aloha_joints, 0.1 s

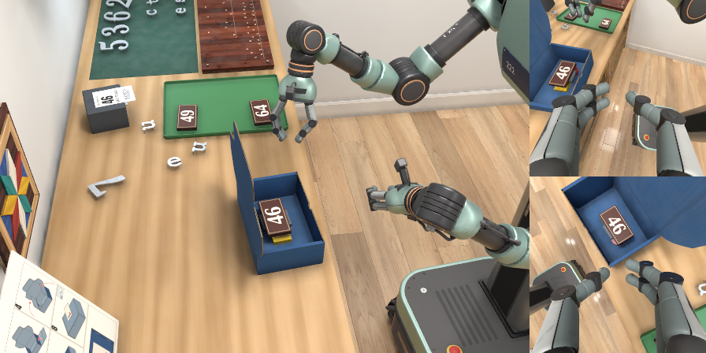R joints 41 -2 86 20 -112 40, 623 -138 1004, 21 35 -91, 87 -49 2, 22, tips 0 -20 146, 12 19 147, -12 19 147. L joints 19 14 110 71 -105 40, 481 112 1022, 6 -79 -61, -99 -11 5, 22, tips 0 20 145, 12 -19 147, -12 -19 146. Torso joints 728. Base. Camera 934 955 1957, -16 -70 -69, -98 22 0
[0.333, 0.242, 1.920, 1.236, -1.839, 0.705, 0.17, 0.000, 0.020, 0.145, 0.012, -0.019, 0.147, -0.012, -0.019, 0.146, 0.709, -0.042, 1.507, 0.347, -1.957, 0.701, 0.17, 0.000, -0.020, 0.146, 0.012, 0.019, 0.147, -0.012, 0.019, 0.147, 0.728, 0.000, 0.000, 0.000]

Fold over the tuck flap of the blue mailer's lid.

[0.453, 0.241, 1.787, 1.143, -1.819, 0.619, 0.17, 0.000, 0.020, 0.145, 0.012, -0.020, 0.147, -0.012, -0.019, 0.147, 0.791, 0.104, 1.436, 0.623, -1.876, 0.641, 0.17, 0.000, -0.020, 0.146, 0.012, 0.019, 0.147, -0.012, 0.019, 0.147, 0.728, 0.000, 0.000, 0.000]
